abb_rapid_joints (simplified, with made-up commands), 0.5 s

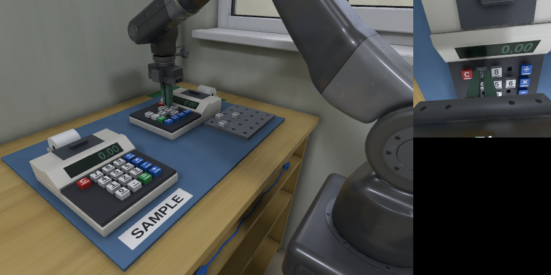R joints 4 57 58 0 65 83, 693 -114 67, -1 0 -100, -100 -4 1, 6. Torso joints 414. Base. Camera 114 409 377, 54 -68 -50, -78 -62 1
MoveAbsJ [4.3,57.4,57.6,-0.1,65.3,83.4], v10, fine, tool0;
g_MoveTo 5.6;
Set_torso [413.6];
Set_base [0.0,0.0,0.0];

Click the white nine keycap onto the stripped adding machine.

MoveAbsJ [4.3,56.6,57.7,-0.1,65.8,83.4], v20, fine, tool0;
g_MoveTo 7.8;
Set_base [0.2,-0.1,0.0];
